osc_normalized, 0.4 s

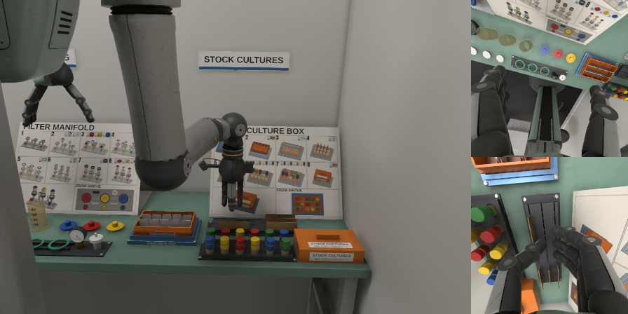R 414 -440 80, 5 -1 -100, 98 -21 5, 7, tips 0 -13 145, 23 12 147, 0 12 147, -23 11 146. L 485 13 334, 0 0 -100, 0 -100 0, 126, tips 0 76 145, 23 -74 147, 0 -74 147, -23 -74 147. Base. Camera -487 -269 529, 93 -18 -32, -19 -98 1

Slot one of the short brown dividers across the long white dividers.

[-0.048, -0.598, 0.000, 0.023, 0.066, 0.001, 0.89, 0.000, 0.000, 0.000, 0.000, 0.000, 0.000, 0.000, 0.000, 0.000, 0.000, 0.000, 0.000, 0.000, -0.002, 0.000, 0.000, 0.000, 0.000, -1.00, 0.000, 0.000, 0.000, 0.000, 0.000, 0.000, 0.000, 0.000, 0.000, 0.000, 0.000, 0.000, 0.000, 0.000, 0.000]
